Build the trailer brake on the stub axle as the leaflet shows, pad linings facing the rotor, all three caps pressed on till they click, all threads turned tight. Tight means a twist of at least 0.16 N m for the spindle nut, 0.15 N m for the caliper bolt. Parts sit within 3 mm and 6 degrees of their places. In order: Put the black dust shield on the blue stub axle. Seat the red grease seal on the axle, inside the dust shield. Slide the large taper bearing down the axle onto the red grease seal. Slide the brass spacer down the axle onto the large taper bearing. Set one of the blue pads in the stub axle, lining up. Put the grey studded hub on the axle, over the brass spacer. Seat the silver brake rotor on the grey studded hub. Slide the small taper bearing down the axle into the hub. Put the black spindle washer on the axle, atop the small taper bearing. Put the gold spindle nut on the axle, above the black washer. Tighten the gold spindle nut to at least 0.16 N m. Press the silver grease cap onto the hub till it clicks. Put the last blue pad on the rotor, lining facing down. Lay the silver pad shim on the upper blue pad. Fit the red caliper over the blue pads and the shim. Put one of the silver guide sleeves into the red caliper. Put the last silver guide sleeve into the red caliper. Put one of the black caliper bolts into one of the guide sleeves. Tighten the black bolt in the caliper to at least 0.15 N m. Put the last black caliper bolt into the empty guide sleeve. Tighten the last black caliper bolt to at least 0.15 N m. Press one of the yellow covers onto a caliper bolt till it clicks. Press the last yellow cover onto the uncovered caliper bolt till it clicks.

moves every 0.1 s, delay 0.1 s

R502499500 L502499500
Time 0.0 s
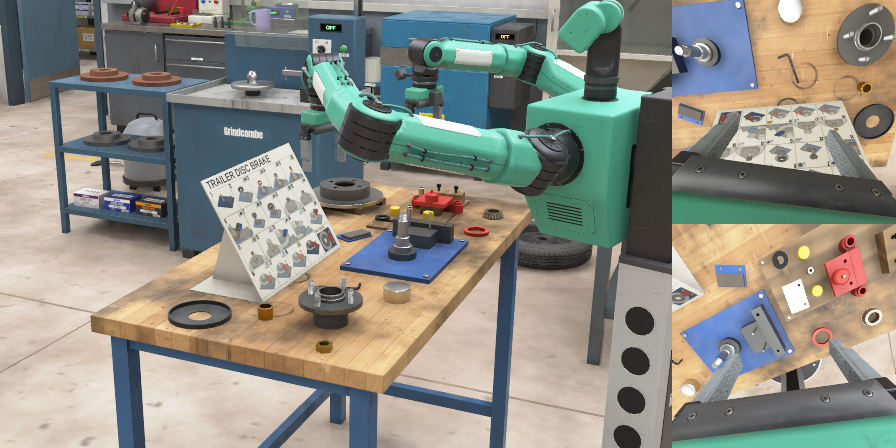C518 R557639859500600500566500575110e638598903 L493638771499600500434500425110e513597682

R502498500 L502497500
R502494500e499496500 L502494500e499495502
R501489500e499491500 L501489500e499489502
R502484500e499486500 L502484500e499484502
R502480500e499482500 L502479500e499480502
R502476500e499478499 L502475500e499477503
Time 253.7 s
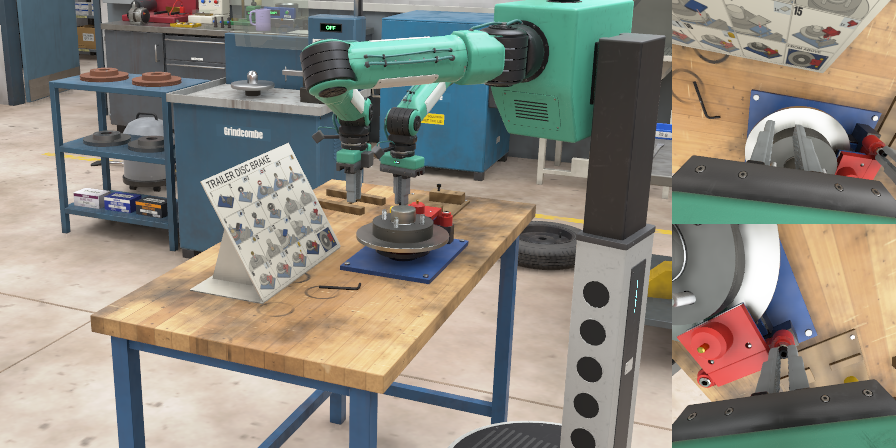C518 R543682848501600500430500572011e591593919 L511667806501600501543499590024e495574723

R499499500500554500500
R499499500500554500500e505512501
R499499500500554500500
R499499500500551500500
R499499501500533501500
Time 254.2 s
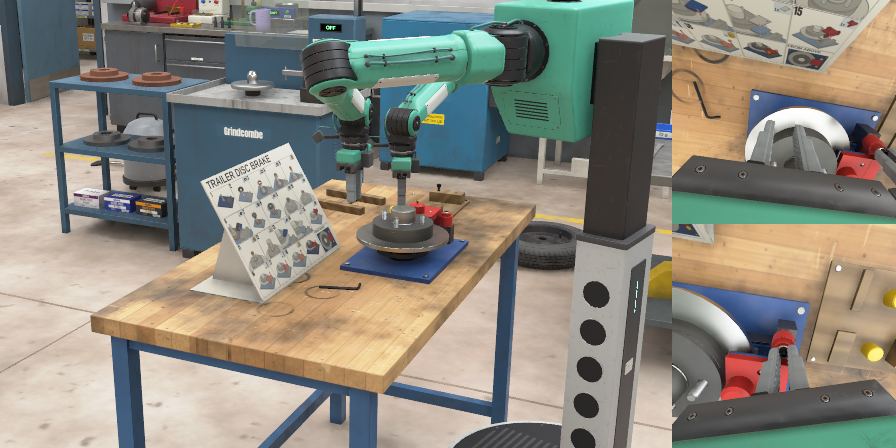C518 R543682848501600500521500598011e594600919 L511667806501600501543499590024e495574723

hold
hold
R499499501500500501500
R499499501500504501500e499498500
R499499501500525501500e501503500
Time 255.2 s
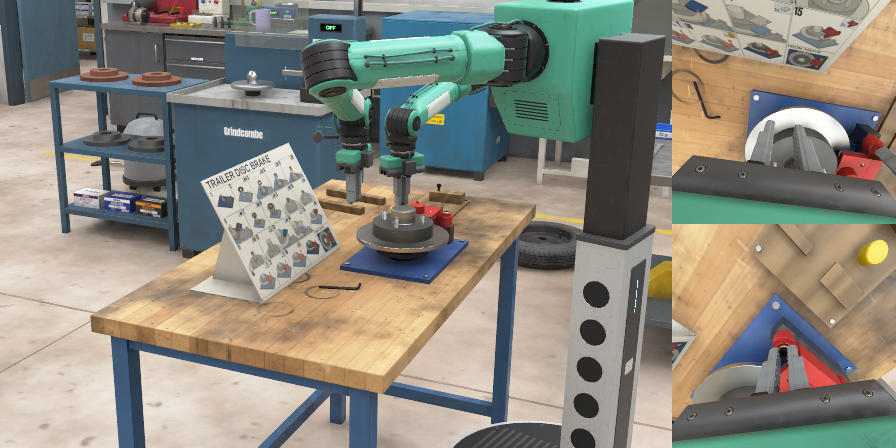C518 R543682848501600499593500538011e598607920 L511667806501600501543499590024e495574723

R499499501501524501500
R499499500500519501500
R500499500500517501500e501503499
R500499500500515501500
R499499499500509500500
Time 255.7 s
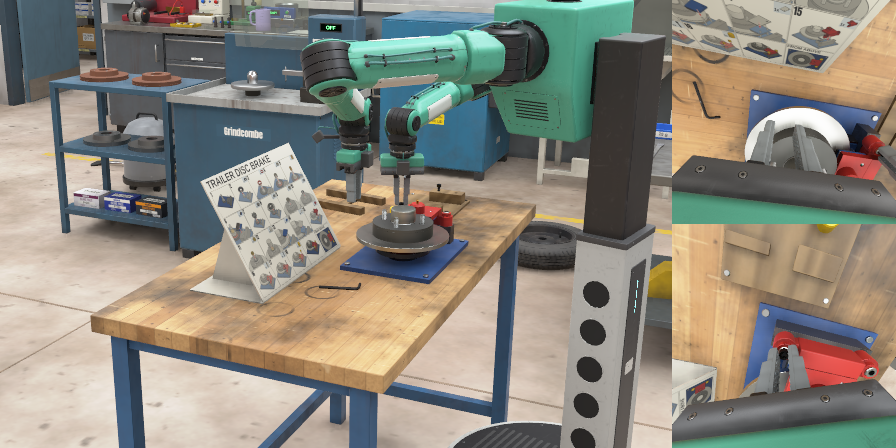C518 R543682848500600500600500496012e600611920 L511667807501600501543499590024e495574723

hold
hold
R499499500499500501510
R499499500499500501507
hold
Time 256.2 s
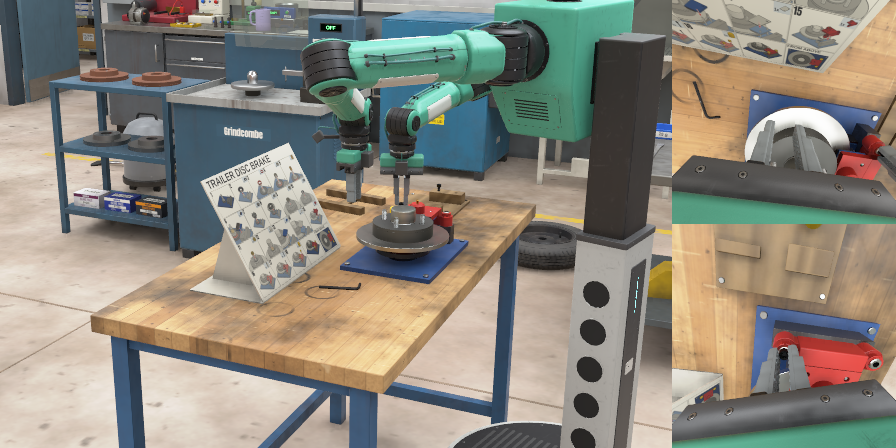C518 R542682849500600500599500488020e600611919 L511667806501600501543499590024e495574723

hold
R502500500500497501500
R502500500500483501500
R502500500500470500500
R502500501500476500500
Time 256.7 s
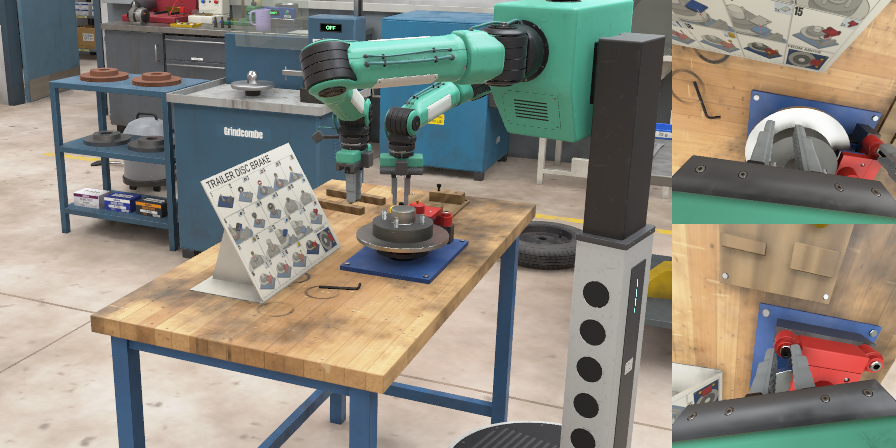C518 R542682848500600499600500498019e600611920 L511667806501600501543499590024e495574723

hold
hold
R501500501500500500481
hold
hold
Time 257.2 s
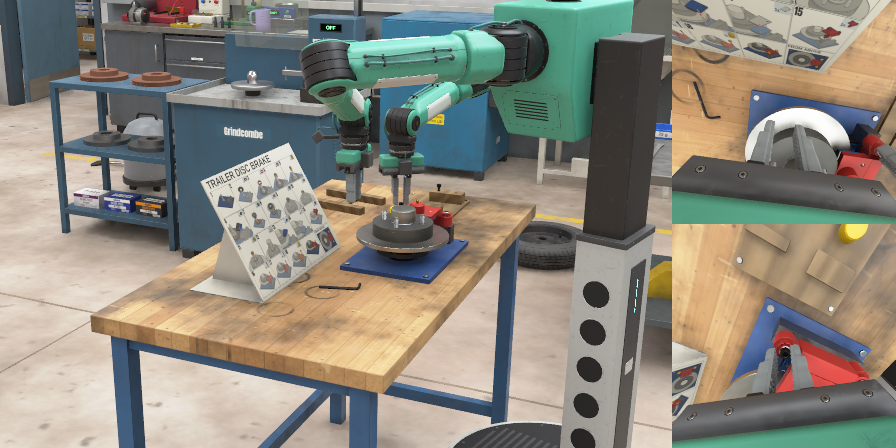C518 R543682848501600499598499519012e599609920 L511667806501600501543499590024e495574723

hold
R500500500501501501500
R500500500501507501500
R500500500500514501500e500502499
R500500500500516501500
R500500500500516501500
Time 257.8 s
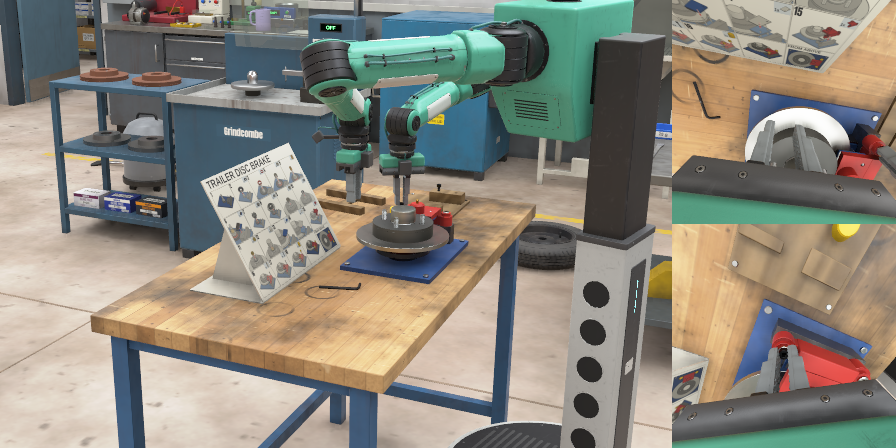C518 R543682848501600500599499511011e599610920 L511667806501600501543499590024e495574723

R499500500500515501500
R499500500500514501500
R499500499500509501500
hold
R499500499
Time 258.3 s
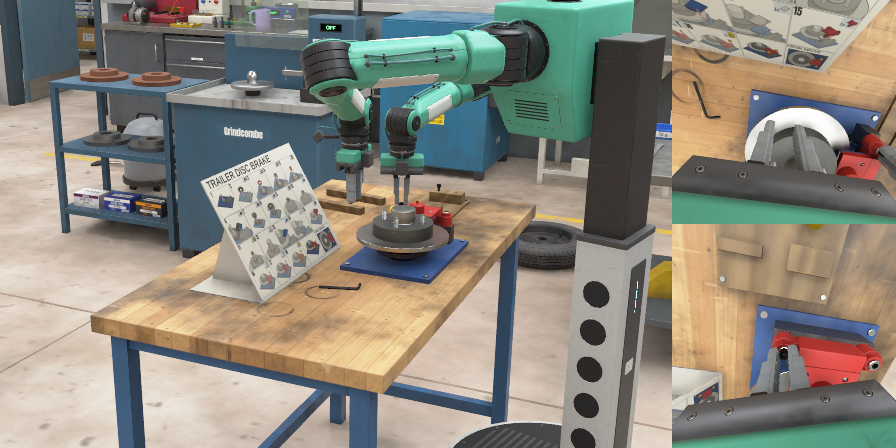C518 R543682849501600500599499490012e600612919 L512667806500600501543499590024e495574723

hold
R499500499500501501510
R499500499500501501507
R501499499
R502490500
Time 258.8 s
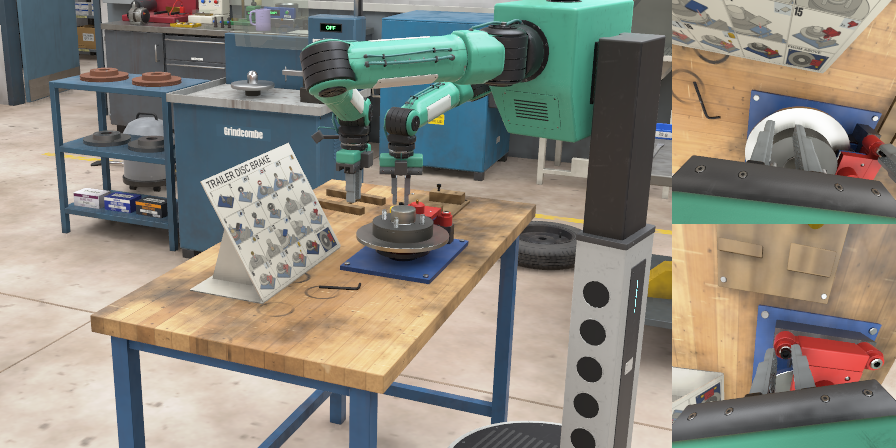C518 R542682848500600500599500489019e600612919 L511667806501600501543499590024e495574723

R503481503499498501500
R508479516499487501500e506482517
R514484531500476500509
R518490543500468500500
R520495548500465500500
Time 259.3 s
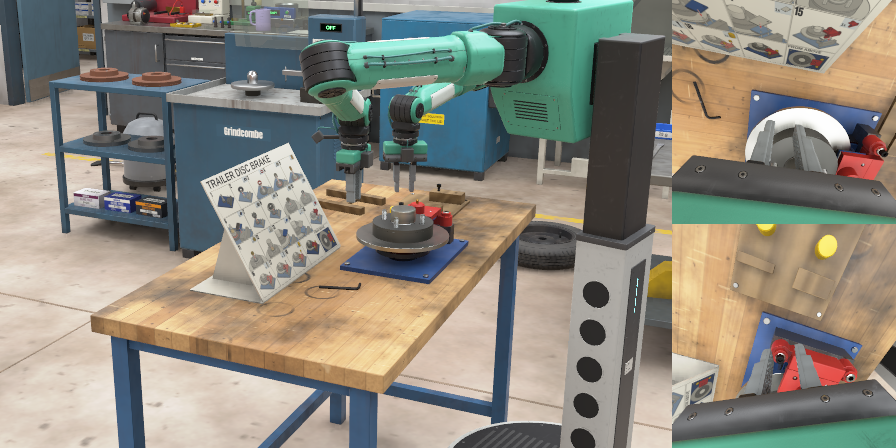C518 R546674857500600500599500512028e603605926 L511667806501600501543499590024e495574723

R521498549500464500500
R521500549500464500500e533481529
R520501548500465500500e533481526
R521502548500465500500e534483523
R521502549500464500500e535484521
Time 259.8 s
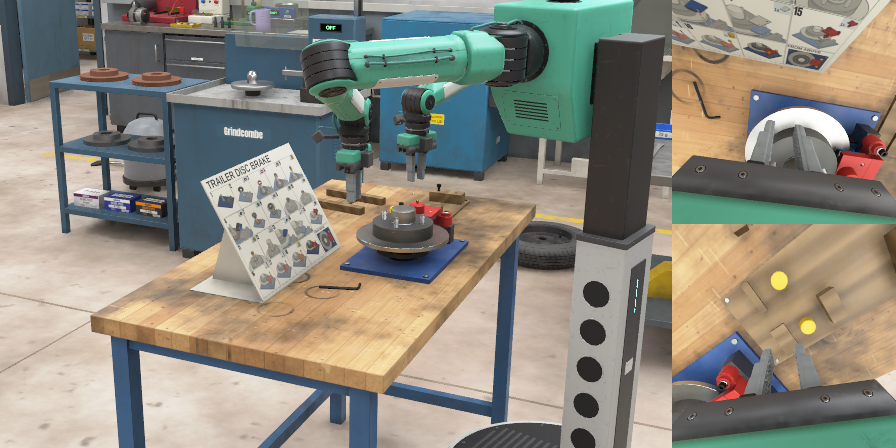C518 R556674882500600499572500569028e621596942 L511667806501600501543499590024e495574723

R521502549500464500500
R521502548500464500500
R521502549501464500500
R520502549501465501500
R520504549500464500500e532488510
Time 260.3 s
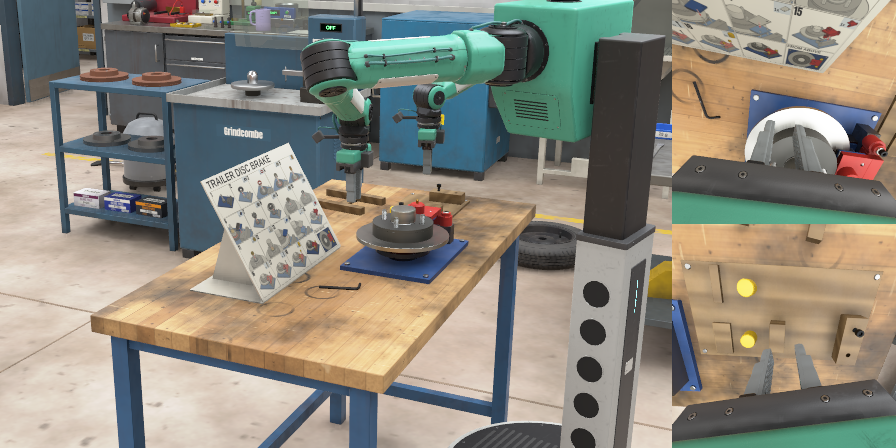C518 R567675908501600500515500599028e640589951 L511667806501600501543499590024e495574723

R520505548500464500500e529488508
R520507547500464500500e527492506
R518513542500466500500e523497504
R515517535501470500500
R509520521501481500500
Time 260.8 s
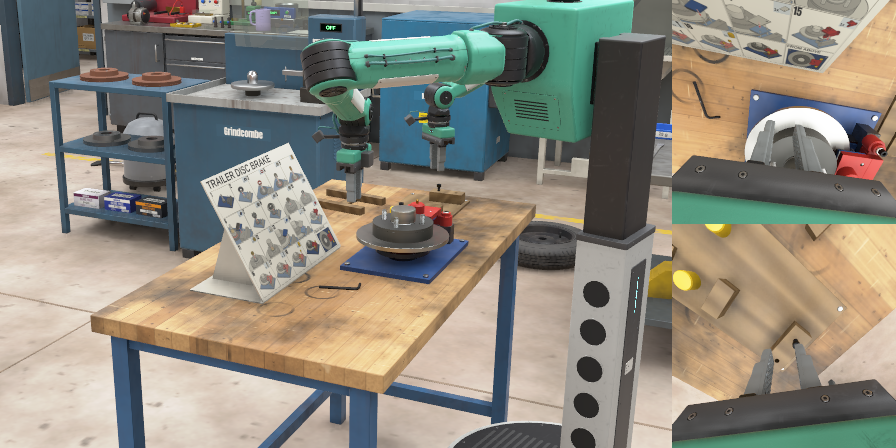C518 R577680932501600499454501589028e656584955 L512667807500600501543499590024e495574723

R504519507500492500500
R501511500
hold
R500499499501500501500
hold
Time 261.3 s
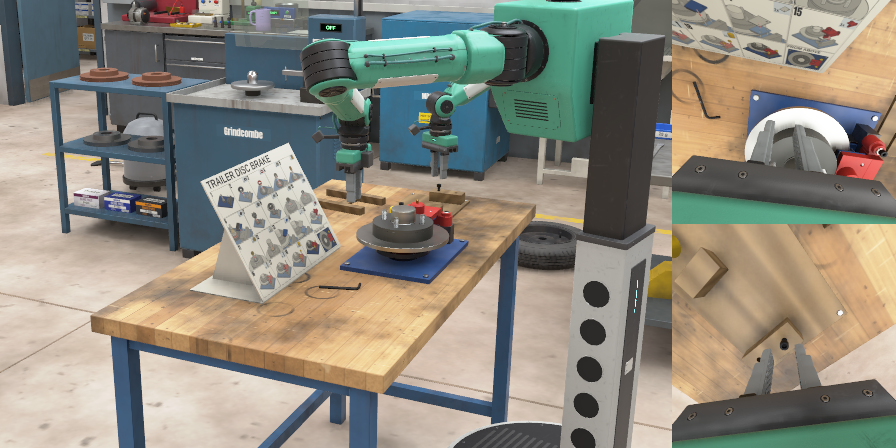C518 R579687935501600500444501583028e658587955 L511667807501600501543499590024e495574723

hold
R501499500
hold
R501503500
R502510501
R502515501
R502515500
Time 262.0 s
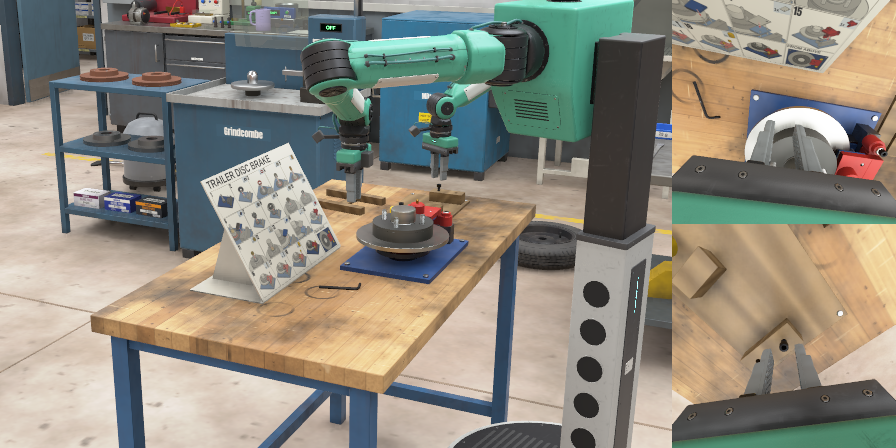C518 R579688936500600500444500583028e657588955 L511667807501600501543499590024e495574723

R501511499
hold
hold
hold
R501499499500500501472
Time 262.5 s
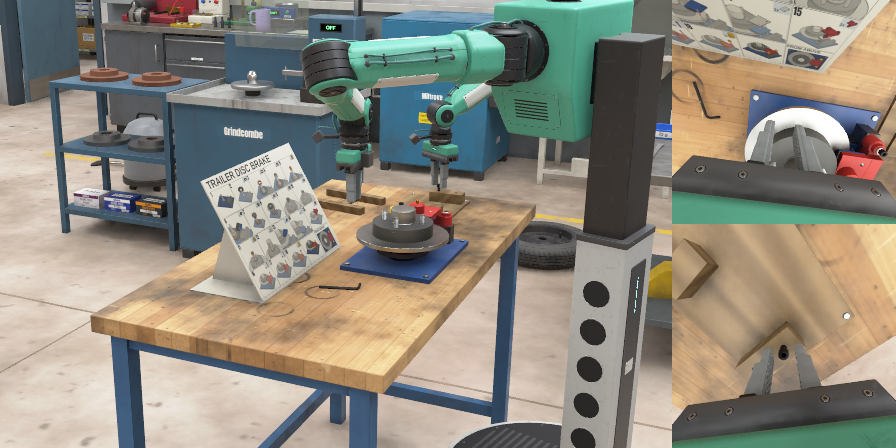C518 R579693936500600500444500583028e656590954 L511667807501600501543499590024e495574723

hold
hold
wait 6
R500500499
hold
hold
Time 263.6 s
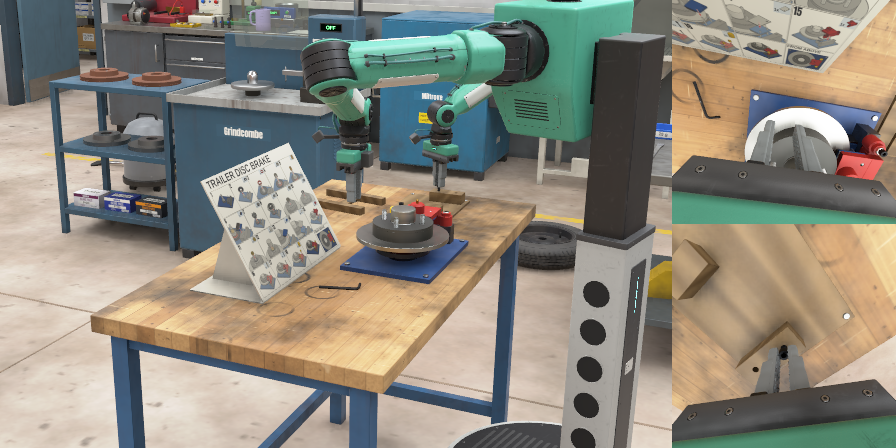C518 R579693936500600500444500583011e657590954 L511667807501600501543499590024e495574723

hold
R501491500
R501481500e501489502
R501474500
R501473497500498500500
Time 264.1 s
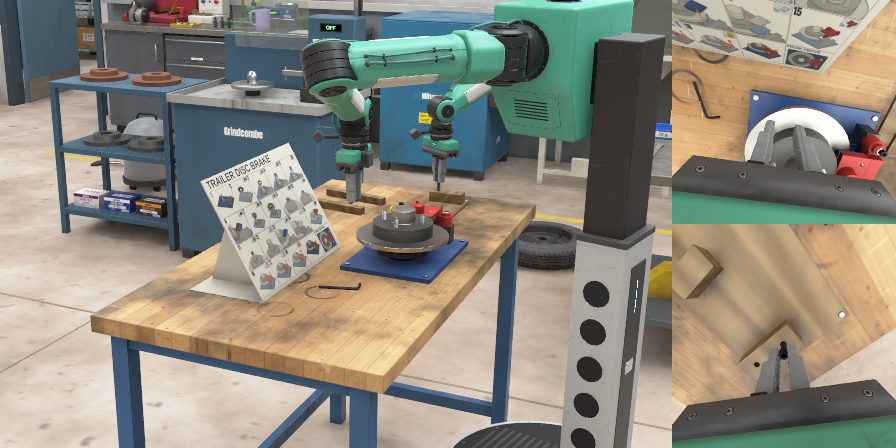C518 R579688936499600500444499583011e657588955 L511667807501600501543499590024e495574723

R501473489500489500500
R500475479500478500500
R499479469500470500500
R498483462500468500500e484491499
R498486459500467500500e480492498
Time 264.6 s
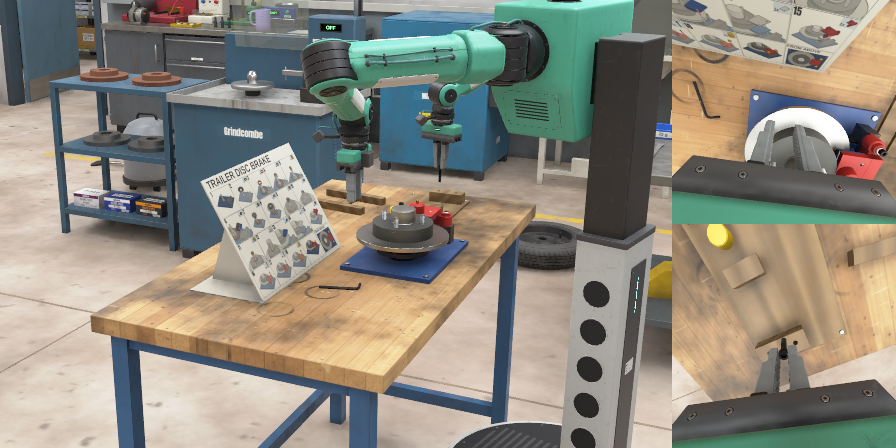C518 R578676926499600500420499559011e658582956 L512667807500600501543499590024e495574723

R498488458500466500500e477493497
R499490458500466500500
R498490457500466500500
R499491457499467500500
R499492457499467500500
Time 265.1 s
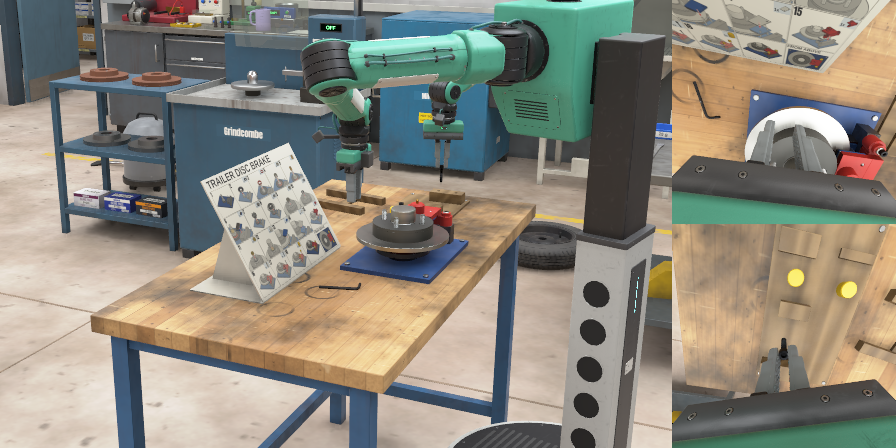C518 R576671904500600500400500502011e647579954 L511667807501600501543499590024e495574723

R499492458499467500500e469496491
R498491458500467500500e465492489
R498491458500467500500
R499492457500467500500
R499492457499467500500
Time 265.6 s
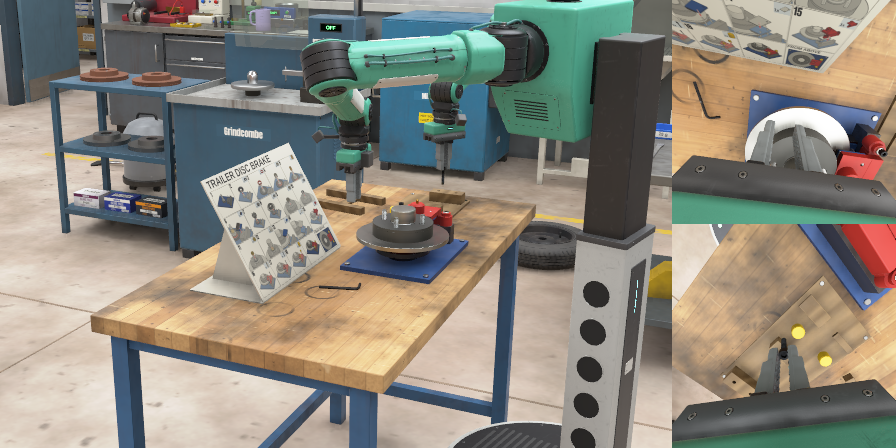C518 R574667882500600500417500444011e630576949 L511667806501600501543499590024e495574723

R499491458499467500500
R499491459499467500500
R499492458500467500500e463495476
R499493458500467500500e463494474
R499494458499467501500e465494472
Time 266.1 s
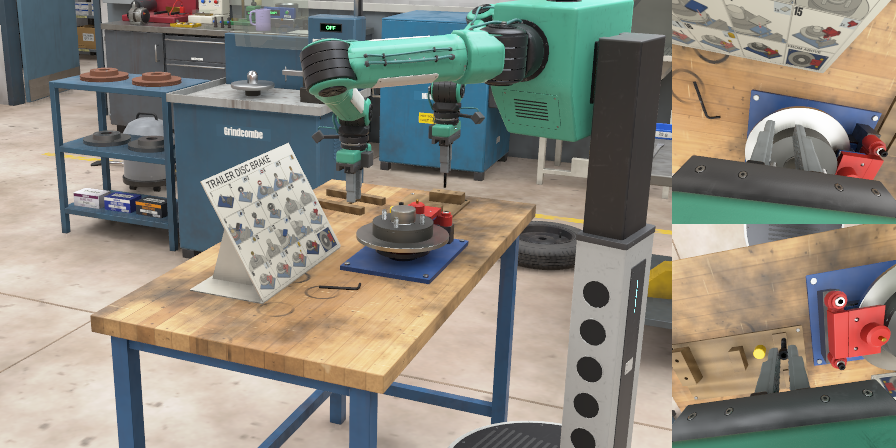C518 R573663859501600500465500407011e610574939 L511667806501600501543499590024e495574723

R499495458499467500500e467496472
R499495459499467500500
R499501461500468500500
R500507468500472500500
R500513480499482500500
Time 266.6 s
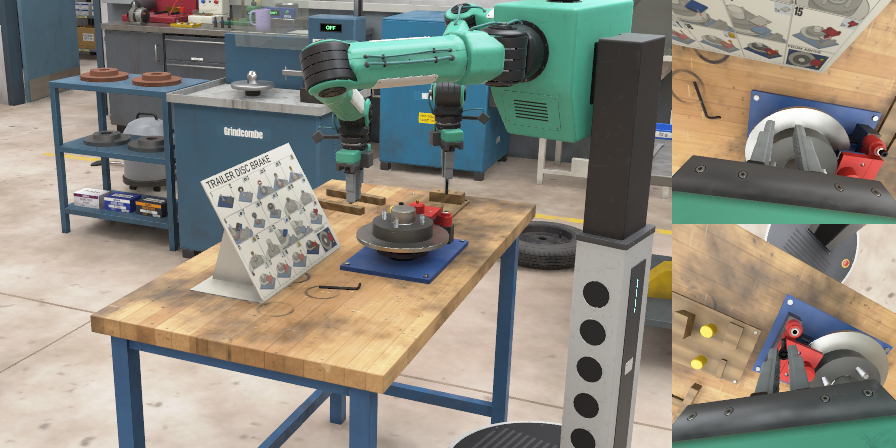C518 R571662838502600500523500403011e592573923 L511667806501600501543499590024e495574723

R501514493
R502510500
hold
hold
hold
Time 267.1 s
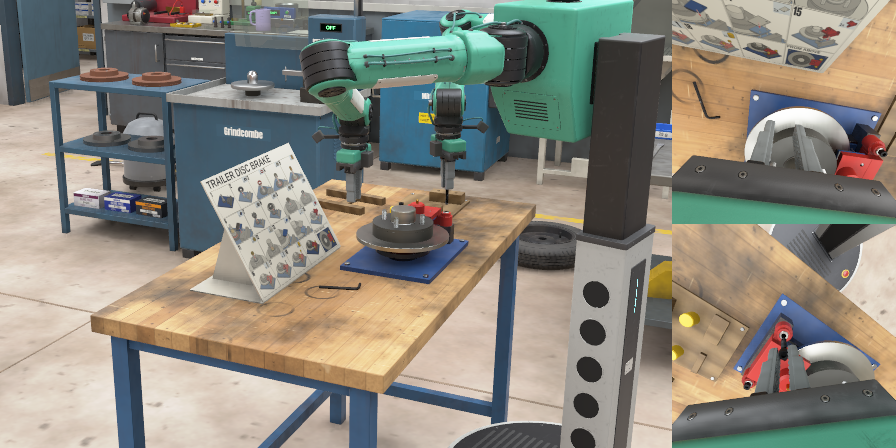C518 R571667835502600499533499406011e588577918 L511667807501600501543499590024e495574724

R501506499501500501500
R501512500501500502500
R501513500501500502500
R501510500
R501506500
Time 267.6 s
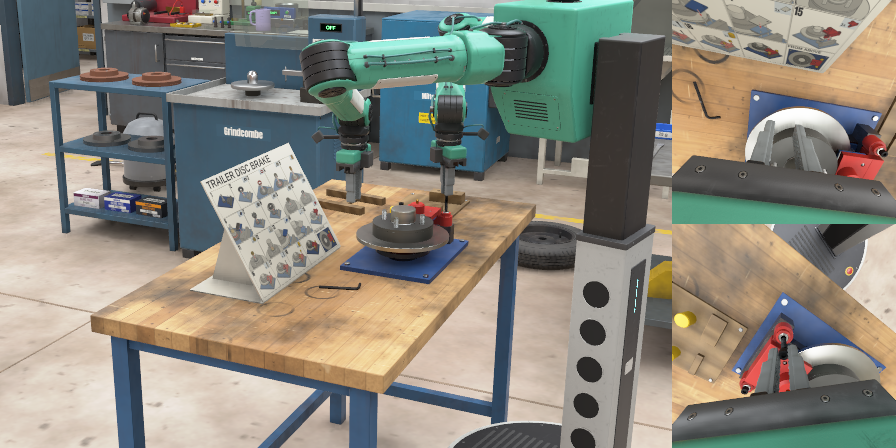C518 R570671834500600501533501406011e588579917 L511667806501600501543499590024e495574723

hold
hold
R502499500
hold
hold
R502499501
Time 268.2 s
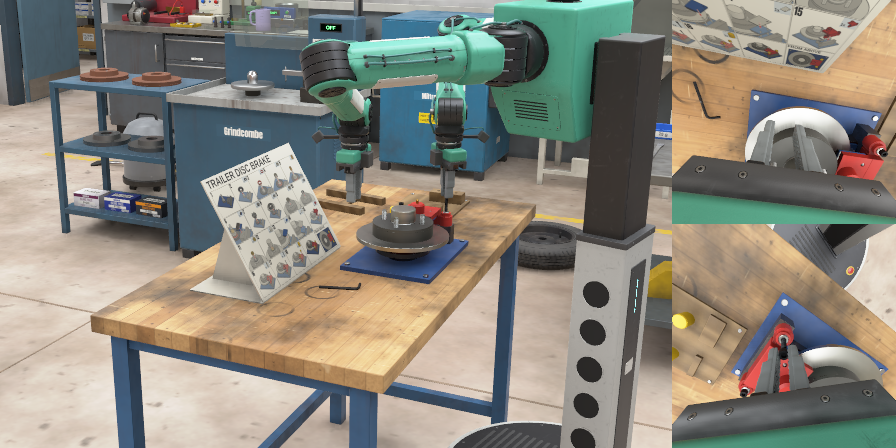C518 R570673834500600501533501406011e587580916 L511667806501600501543499590024e495574723

hold
hold
hold
R501506500
R501512500
R501516500
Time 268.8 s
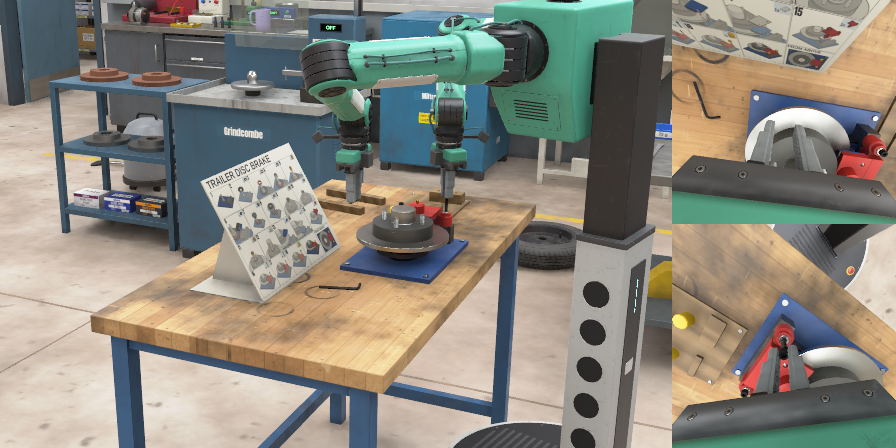C518 R571673835500600501533501406011e588581917 L511667806501600501543499590024e495574723

R502515500
R502513500
R502509500
hold
R501501500
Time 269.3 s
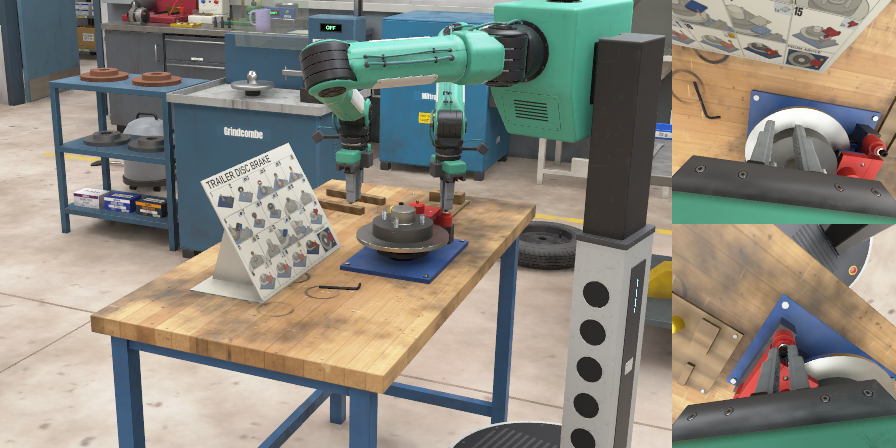C518 R571681835500600501533501406011e587586915 L511667806501600501543499590024e495574723

hold
hold
R501501500500523500500
R501501500500545500500
R501500500500556500500
R501500500500557500500
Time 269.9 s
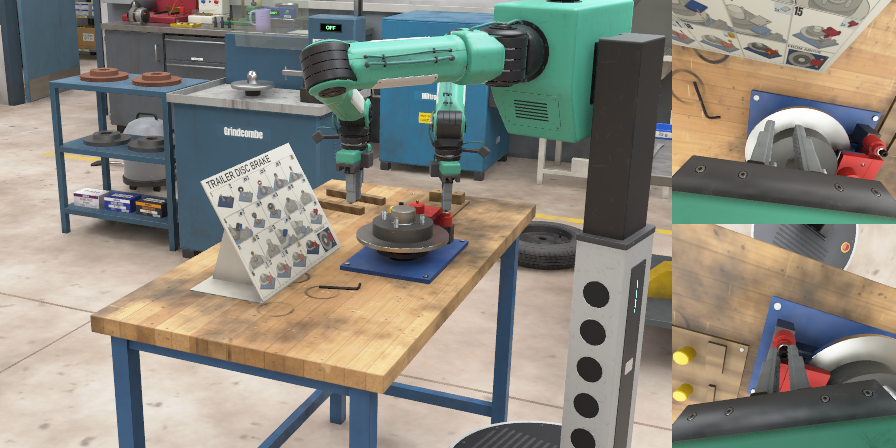C518 R571681835500600501493501400011e589589917 L511667806501600501543499590024e495574723

R501500500500558500500
R501500500500557500500
R501500500500556500500e512523504
R501500500500557500500
R501500500500557500500
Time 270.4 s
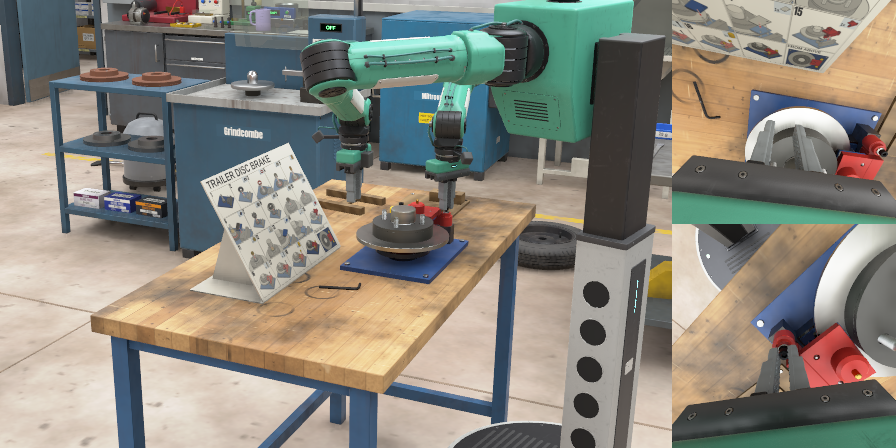C518 R571681835500600500411501454011e596602920 L511667806501600501543499590024e495574723

R501499500500557500500
R501499500500557499500
R501499500500557499500
R501499499500557500500e515524498
R501499499500556500500
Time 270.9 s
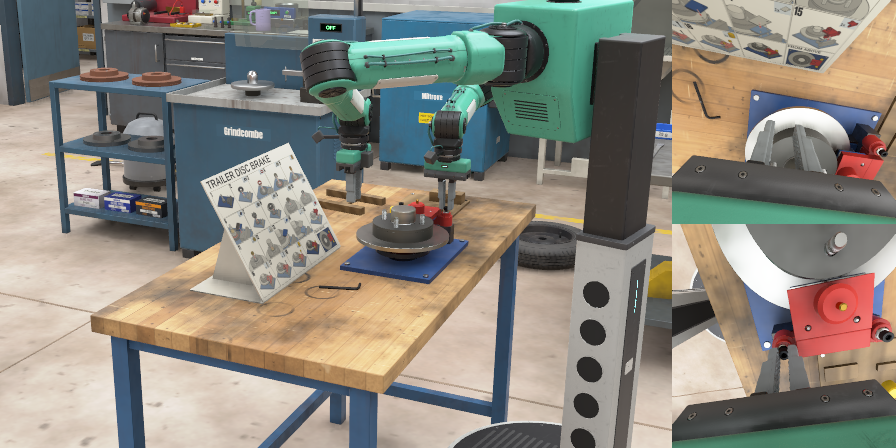C518 R571681835501600500415501552011e603616920 L511667806501600501543499590024e495574723

R501499499499557500500
R501499499499556500500
R501498500500557500500
R501498500499556500500e517526491
R501498499499556500500
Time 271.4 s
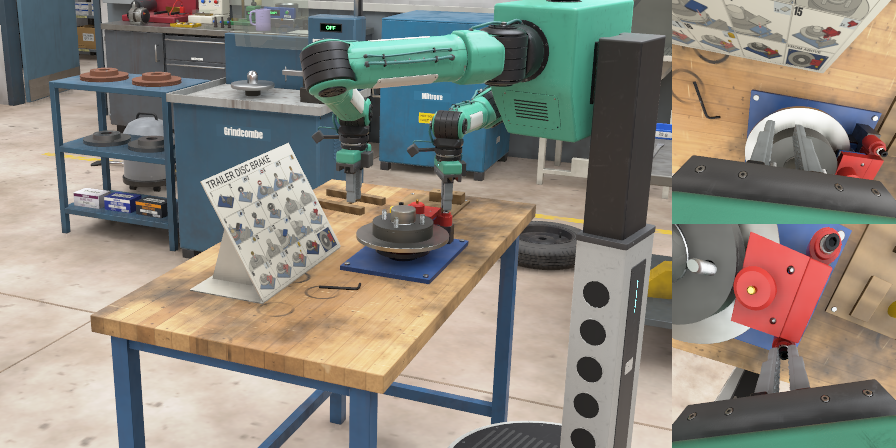C518 R571681835500600500501500600011e613630917 L511667806501600501543499590024e495574723

R501498499499557500500
R501498499499557500500
R501498500500552500500e513518488
R501498500500533500500
hold
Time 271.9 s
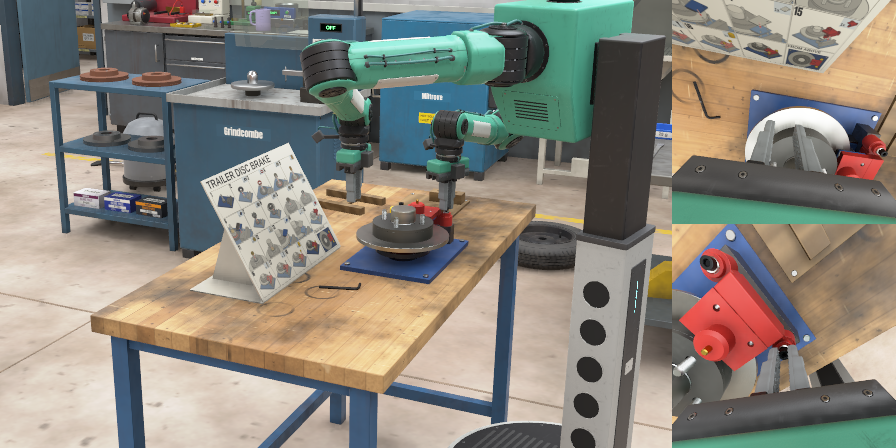C518 R571681835500600500583500556011e622644910 L511667806501600501543499590024e495574723

R501498500500502500500
hold
hold
R501498500500500500510
R501498500500500500508
R501499500500496500500
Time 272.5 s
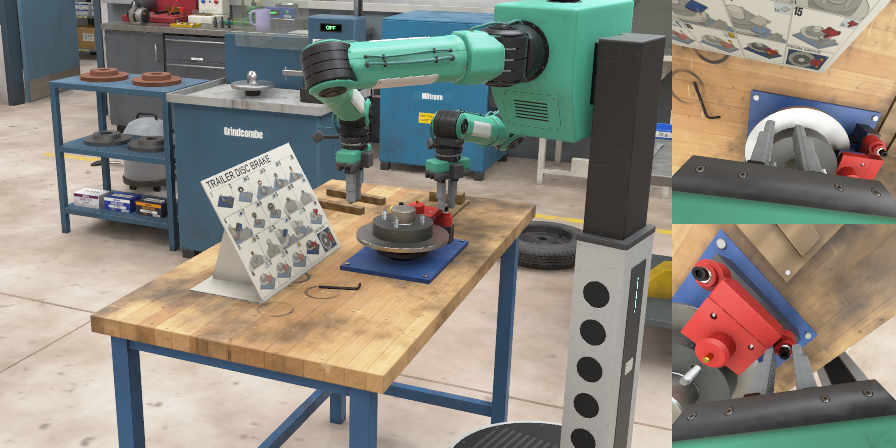C518 R571681835500600500586501552020e622645910 L511667806501600501543499590024e495574723

R502499500500476500500e490485510
R502498500499455501500
R501497500499445501500
R502498500500443500500
R502498500500442500500e478469512
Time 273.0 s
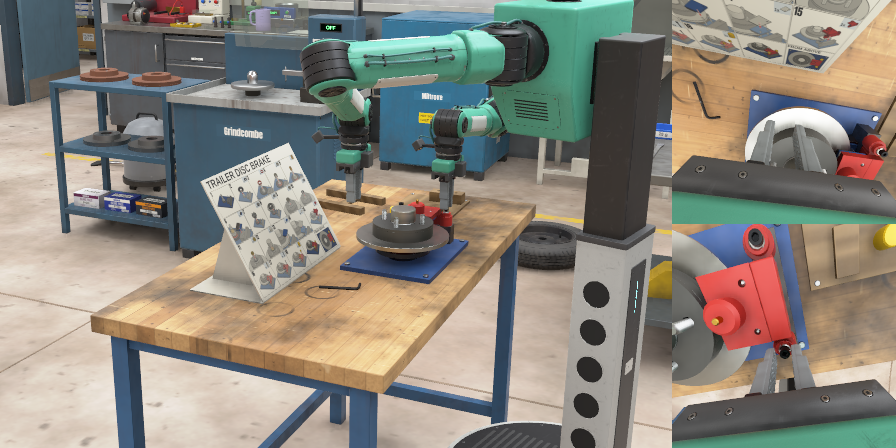C518 R571680835500600499538501593019e617637915 L511667806501600501543499590024e495574724

R502499500500442500500
R502499500500443500500
R502500500500443500500
R502499501500443501500e482471505
R502499501500442501500
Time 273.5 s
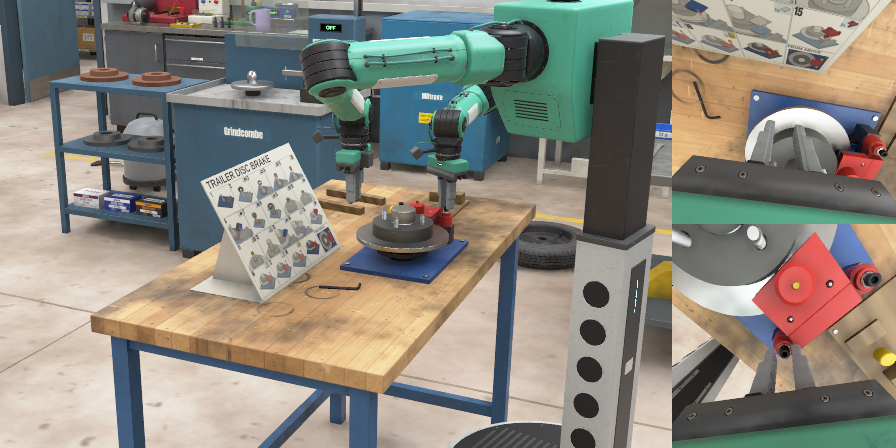C518 R571680835501600500439501579019e607622919 L511667806501600501543499590024e495574723

R502499500500443500500
R501500500500442500500
R501499500500442500500
R502499501500443500500
R502499501499443500500e487473498
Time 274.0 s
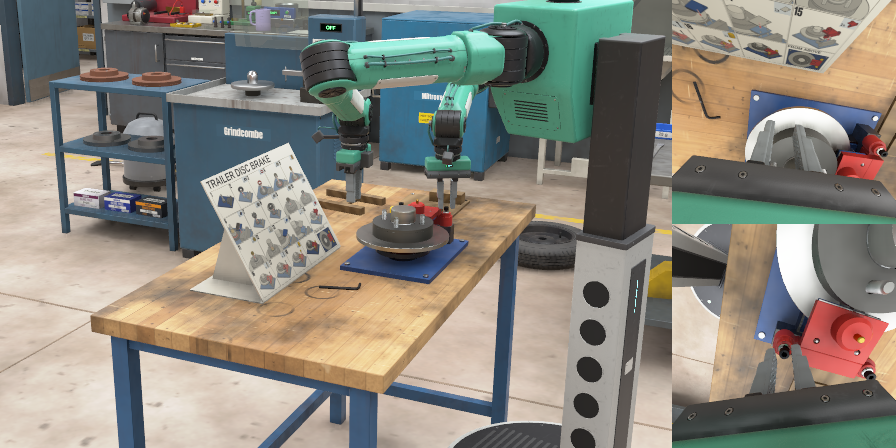C518 R571680835501600501401501486019e598607920 L511667806501600501543499590024e495574723

R502500500499442500500
R501500500500443501500
R501501500500442501500
R501501500500443500500
R501501500500446500500
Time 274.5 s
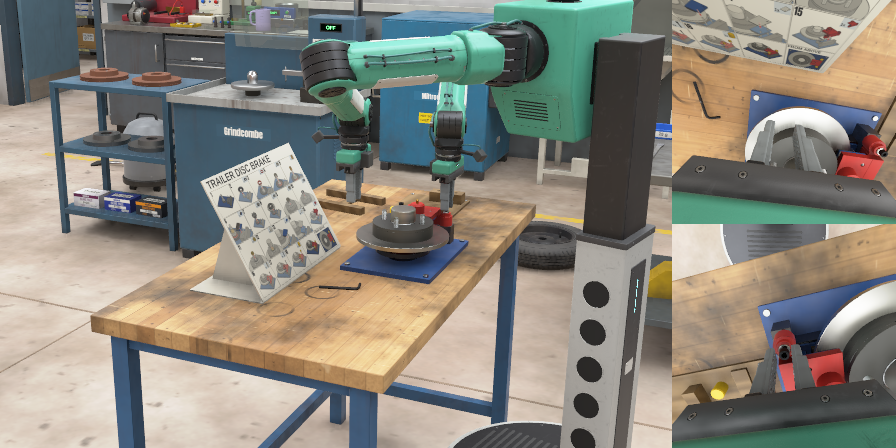C518 R571681835500600501462501407019e591594918 L511667806501600501543499590024e495574723

R502500500499465500500
hold
R502499501500498500500
R501499501500500500481
hold
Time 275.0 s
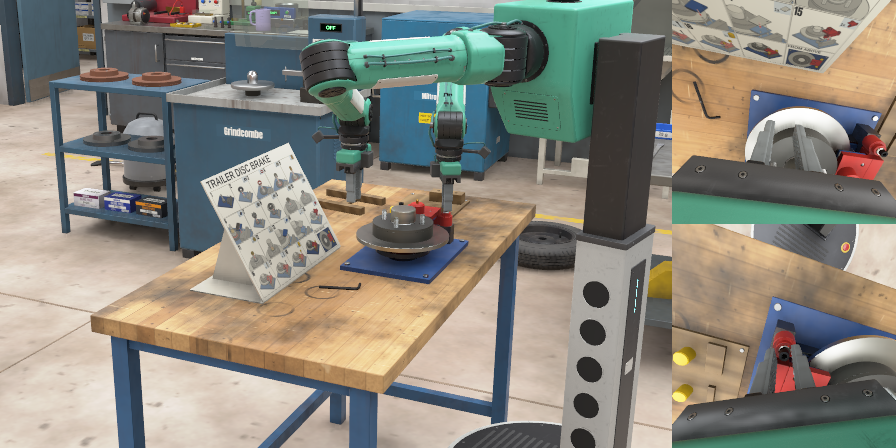C518 R571681835500600501503501400019e589589917 L511667806501600501543499590024e495574723

hold
hold
R501499500500504501500
R501499500500524501500e503506502
R501499500500545500500
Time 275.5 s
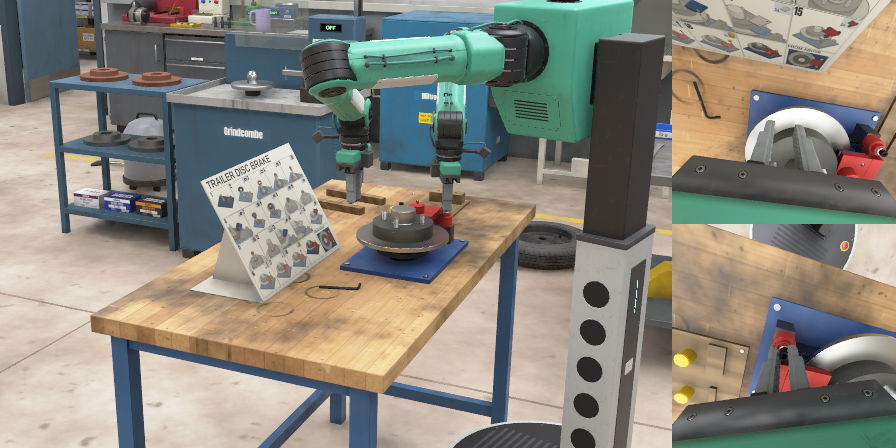C518 R571681835500600501497501400011e589589917 L511667806501600501543499590024e495574723

R501499501500555500500
R501499501501557500500
R501499501501558499500
R501499502500558499500
R501499502500558500500
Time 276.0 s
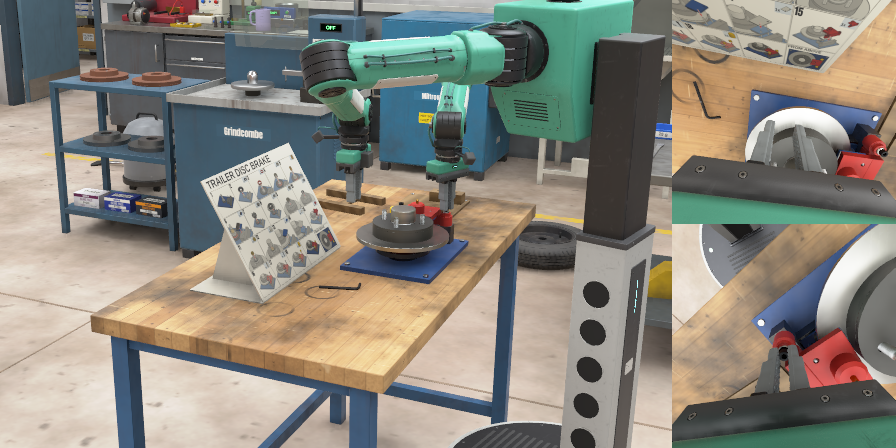C518 R571681835501600500415501448011e594600919 L511667806501600501543499590024e495574723

R501499502501558500500
R502499502501558499500
R502499502501558499500e514524500
R502499502501558499500
R503499502500558499500
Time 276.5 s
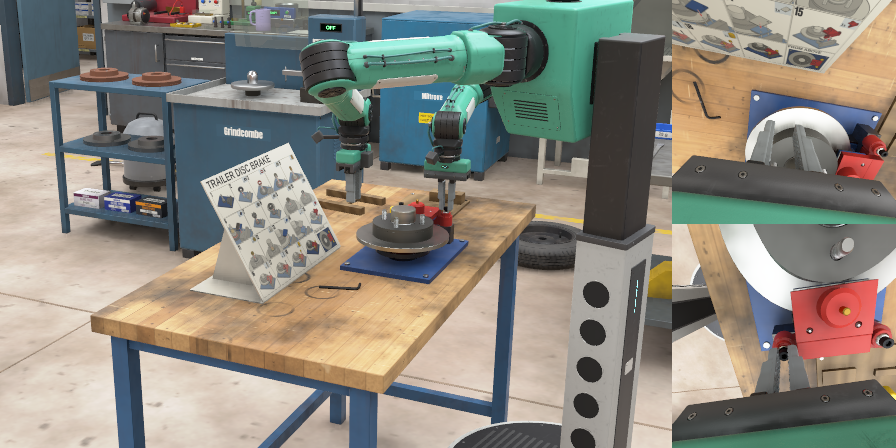C518 R571681835501600499412501548011e602614921 L511667806501600501543499590024e495574723

R503499502500558499500
R503499501500557499500e516526495
R503499501500557499500
R503499501500557499500
R503499500500558499500
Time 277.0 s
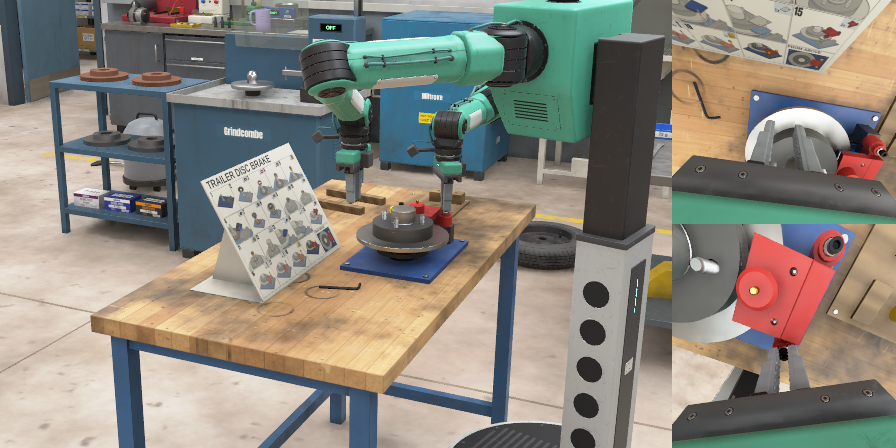C518 R570682835499600499498501600011e611628919 L511667806501600501543499590024e495574723

R503499500500557499500e518527487
R503499500499558499500
R503498499499554499500
R503498499500534499500
R503498499500513500500
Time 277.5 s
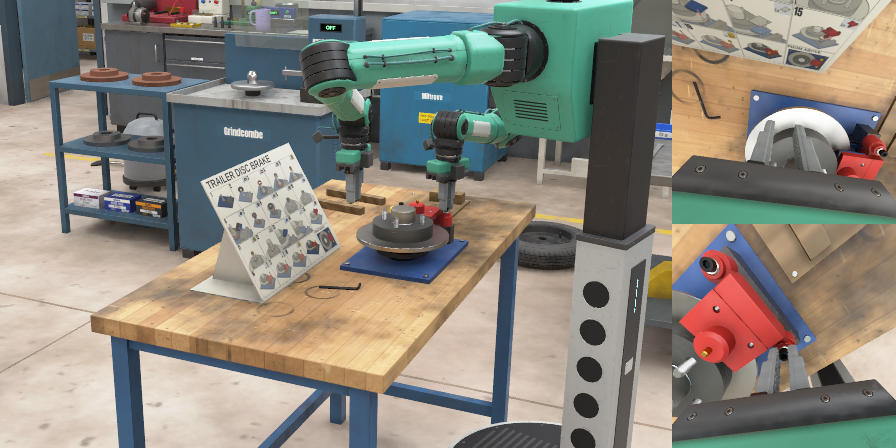C518 R571682835499600499583501556011e622643911 L511667806501600501543499590024e495574723

hold
hold
R502498499500499500510
R502498499500499500508
R502499499
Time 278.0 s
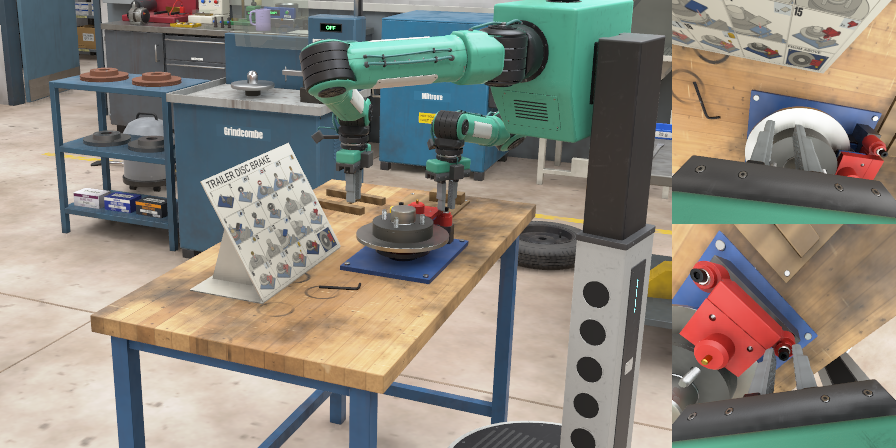C518 R571681835499600500586501551021e623645910 L511667806501600501543499590024e495574723

hold
R501499499499495500500
R501498499499476500500e489485510
R502498500500456500500
R501498501501444500500
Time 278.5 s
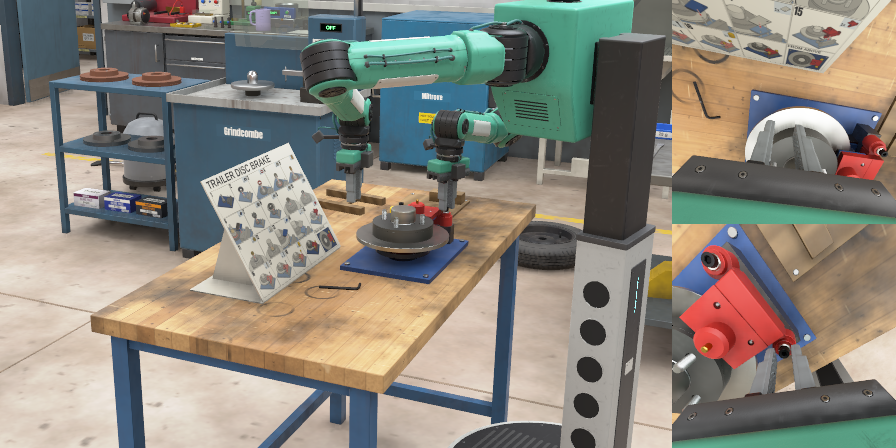C518 R571681835499600499572501570019e622643911 L511667806501600501543499590024e495574723

R502498500500443500500
R502498500500442500500e479469513
R502498500500442500500
R501498500500442500500
R502499500499443500500
